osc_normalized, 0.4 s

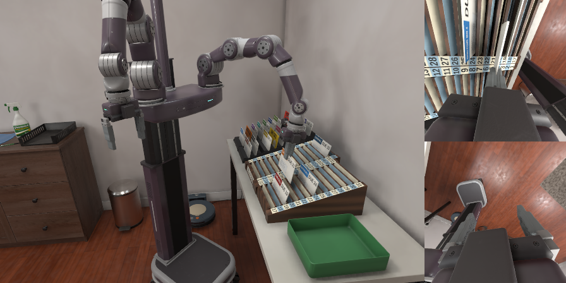R 215 -406 394, 0 0 -100, 0 -100 0, 94. L 487 176 181, -14 -12 -98, -71 -68 18, 2. Base. Camera 910 -799 671, -61 70 -37, 77 64 -5

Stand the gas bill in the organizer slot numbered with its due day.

[0.000, -0.003, -0.001, 0.000, 0.000, 0.000, -1.00, 0.253, -0.283, -0.069, 0.000, 0.000, 0.000, 1.00, 0.000, 0.000, 0.000]
